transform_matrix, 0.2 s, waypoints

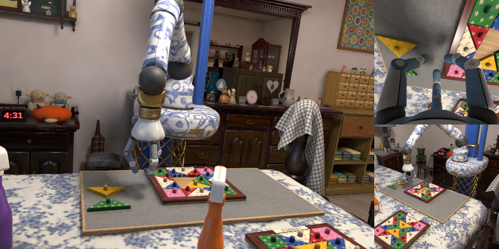R 509 -232 77, 0 0 -100, 36 93 0, 36, tips 0 -26 147, 22 13 146, -22 13 147. Base. Camera 1337 -452 388, -91 37 -20, 35 93 10
matrix: -0.934 0.356 -0.004 0.509 0.356 0.934 -0.002 -0.232 0.003 -0.004 -1.000 0.077; gripper: 0.036; thumb: 0.000 -0.026 0.147; index: 0.022 0.013 0.146; middle: -0.022 0.013 0.147
base: 0.000 0.000 0.000

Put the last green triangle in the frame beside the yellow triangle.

matrix: -0.903 0.429 0.004 0.546 0.429 0.903 -0.009 -0.283 -0.007 -0.006 -1.000 0.076; thumb: 0.000 -0.025 0.147; index: 0.022 0.012 0.147
